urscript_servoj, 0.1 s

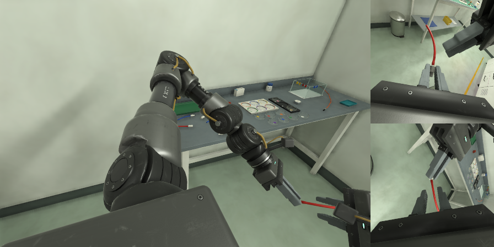R joints 88 0 -76 103 -66 -17 -150, 458 178 188, 17 65 -74, 33 67 67, 26. L joints -52 110 30 137 -8 -4 -81, 442 234 153, 43 -72 -55, -74 -63 25, 13. Torso joints 682. Camera 78 84 576, 26 78 -57, 95 -31 0
servoj([1.5436, 0.0023, -1.3214, 1.7911, -1.1443, -0.2884, -2.6185]) # right
rq_move(194) # right
servoj([-0.9142, 1.9179, 0.5210, 2.3874, -0.1326, -0.0733, -1.4056]) # left
rq_move(226) # left
set_torso([0.682])

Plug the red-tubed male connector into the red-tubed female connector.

servoj([1.5333, -0.0069, -1.3293, 1.7799, -1.1347, -0.3002, -2.6274]) # right
servoj([-0.9235, 1.9397, 0.5131, 2.3840, -0.0967, -0.0729, -1.4154]) # left
rq_move(255) # left
